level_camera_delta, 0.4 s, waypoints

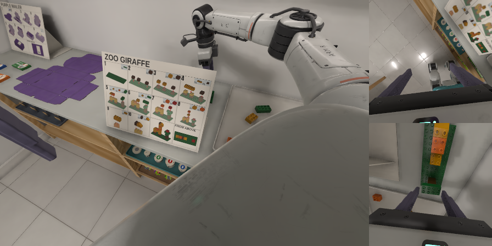R 124 403 575, 23 97 -7, 26 0 97, 74. L -277 204 61, 0 100 0, 80 0 60, 128. Base. Head -37 52. Camera 499, 0 78 62, 100 0 0

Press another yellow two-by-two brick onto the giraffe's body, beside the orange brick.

R561481467501508505497 L500500500 B500500500 E500500
